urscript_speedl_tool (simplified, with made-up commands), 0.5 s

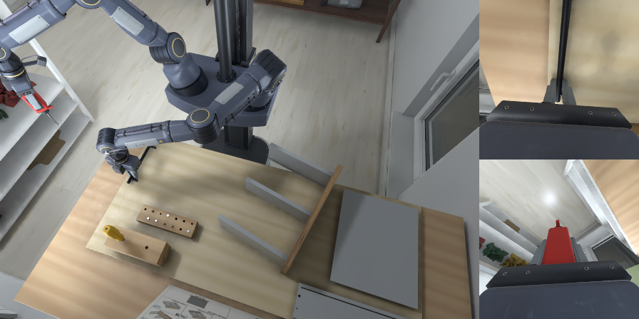R -736 737 680, -11 99 -6, 56 1 -83, 42. L -434 967 510, 0 100 0, 95 0 -31, 11. Base. Camera 988, -1 86 51, 100 2 0

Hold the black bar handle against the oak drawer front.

right: speedl(in_tool([0.008, 0.030, -0.001, 0.00, 0.00, 0.00]), a=5)
right: rq_move(181)
left: speedl(in_tool([-0.001, 0.001, -0.038, 0.00, 0.00, 0.00]), a=5)
left: rq_move(255)
set_base([0.000, 0.000, 0.000])
